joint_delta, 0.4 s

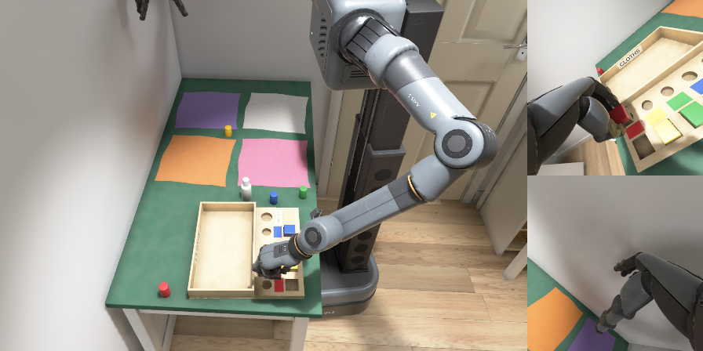R joints 62 67 -31 108 -114 91 -135, 552 -159 527, 0 0 -100, 100 0 0, 96, tips 17 -13 122, 29 106 123, 6 107 125, -18 107 121. L joints -49 73 -13 109 7 -5 53, 294 452 101, -1 -2 -100, -99 13 1, 30, tips 17 -22 123, 26 -69 125, 6 -69 124, -13 -41 58. Torso joints 848. Base. Camera 378 1017 1051, -7 -69 -72, -100 10 0

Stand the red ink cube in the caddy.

R500499499499499500500500 L478428492446474551456486t501493499i500504499m500504499r500500500 B500500500
